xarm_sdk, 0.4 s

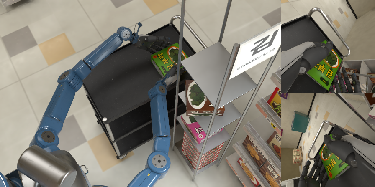R 901 485 1008, 30 95 -6, 74 -27 -61, 55, tips 84 133 118, 48 202 140, 8 217 147, -31 204 140, -68 168 125. L 916 544 1000, 29 -91 -30, -69 -41 60, 52, tips 85 -133 119, 47 -194 148, 8 -218 146, -31 -204 140, -68 -169 125. Camera 308 -475 2728, 18 43 -88, 87 -49 -6
right.set_servo_cartesian([900.9, 484.6, 1007.9, -95.8, -52.1, -12.8])
right.set_gripper_position(343)
right.move_thumb(84.1, 132.9, 118.3)
right.move_index(47.9, 201.5, 140.0)
right.move_middle(8.2, 216.8, 146.7)
right.move_ring(-31.0, 204.5, 139.8)
right.move_little(-67.6, 168.1, 125.2)
left.set_servo_cartesian([915.8, 544.4, 1000.5, 116.6, -47.9, -2.9])
left.set_gripper_position(322)
left.move_thumb(84.8, -133.0, 118.6)
left.move_index(46.6, -194.3, 147.9)
left.move_middle(8.4, -217.5, 145.7)
left.move_ring(-31.3, -204.2, 140.4)
left.move_little(-67.9, -168.8, 125.1)

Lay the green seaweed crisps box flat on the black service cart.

right.set_servo_cartesian([896.9, 465.1, 1024.9, -92.7, -51.3, -14.2])
right.set_gripper_position(401)
right.move_thumb(96.5, 125.8, 122.8)
right.move_index(48.8, 206.9, 132.6)
right.move_middle(7.8, 222.7, 138.7)
right.move_ring(-32.5, 209.4, 133.4)
right.move_little(-69.8, 175.4, 116.5)
left.set_servo_cartesian([915.8, 559.0, 1015.8, 113.9, -47.7, -2.0])
left.set_gripper_position(388)
left.move_thumb(96.8, -125.2, 122.5)
left.move_index(48.1, -204.5, 135.6)
left.move_middle(8.2, -222.2, 138.9)
left.move_ring(-32.7, -210.2, 132.2)
left.move_little(-70.0, -176.2, 116.0)
